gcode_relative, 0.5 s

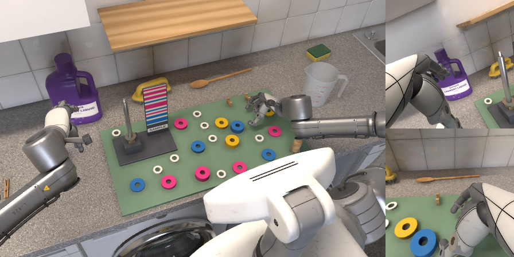R 650 -360 50, 22 53 -82, 92 -39 -1, 37, tips 13 14 128, 16 88 128, 7 47 80, -11 43 71. L 652 235 246, 32 -28 -91, -94 5 -34, 104, tips 9 10 133, 25 -112 135, 6 -113 135, -11 -113 131. Camera -78 221 1054, 57 -28 -77, -41 -91 3

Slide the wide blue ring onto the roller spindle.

T1 G91 G1 X-15.7 Y49.7 Z3.1 A0.0 B0.0 C0.0 S37.0
T2 G91 G1 X0.0 Y0.7 Z-0.2
